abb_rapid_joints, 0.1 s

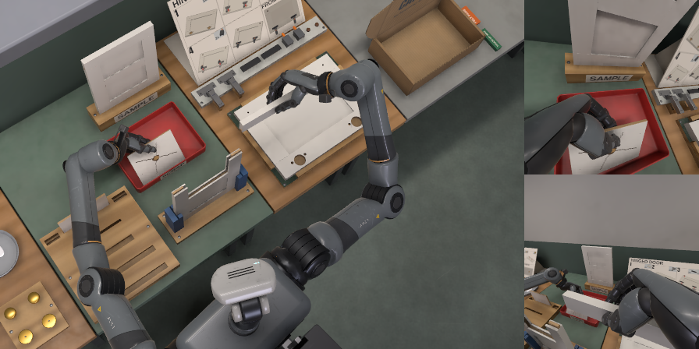R joints -17 68 60 98 -72 92 -164, 382 -440 360, 10 61 -78, 99 -12 4, 9, tips 17 33 123, 25 59 124, 6 57 124, -13 56 120. L joints 68 5 -42 35 -100 66 -138, 606 -196 73, -54 -61 -57, -80 17 57, 0, tips 17 -38 123, 24 -55 125, 6 -53 124, -13 -51 121. Torso joints 566. Base. Camera -44 216 1929, 19 -30 -94, -70 -71 8
T_ROB_R: MoveAbsJ [-16.9,67.8,59.9,97.9,-72.3,92.3,-163.8], vmax, fine, tool0;
T_ROB_R: g_MoveTo 8.5;
T_ROB_R: Set_thumb [16.8,32.9,123.4];
T_ROB_R: Set_index [24.5,58.5,124.3];
T_ROB_R: Set_middle [5.6,57.3,124.2];
T_ROB_R: Set_ring [-13.4,56.4,120.4];
T_ROB_L: MoveAbsJ [68.3,5.4,-42.4,34.6,-100.0,66.2,-138.1], vmax, fine, tool0;
T_ROB_L: g_MoveTo 0.0;
T_ROB_L: Set_thumb [17.1,-38.1,123.1];
T_ROB_L: Set_index [24.2,-54.9,124.5];
T_ROB_L: Set_middle [5.6,-53.1,124.4];
T_ROB_L: Set_ring [-13.0,-51.3,120.7];
Set_torso [565.7];
Set_base [0.0,0.0,0.0];

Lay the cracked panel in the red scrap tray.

T_ROB_R: g_MoveTo 0.0;
T_ROB_R: Set_thumb [20.8,66.1,108.4];
T_ROB_R: Set_index [22.6,37.9,114.5];
T_ROB_R: Set_middle [5.6,42.6,116.4];
T_ROB_R: Set_ring [-13.5,52.2,118.8];
T_ROB_L: MoveAbsJ [68.2,5.5,-42.4,34.9,-100.1,65.9,-138.1], vmax, fine, tool0;
T_ROB_L: g_MoveTo 0.2;
T_ROB_L: Set_thumb [21.9,-68.1,108.1];
T_ROB_L: Set_index [22.7,-36.4,115.1];
T_ROB_L: Set_middle [5.6,-44.4,119.8];
T_ROB_L: Set_ring [-13.0,-47.4,118.6];
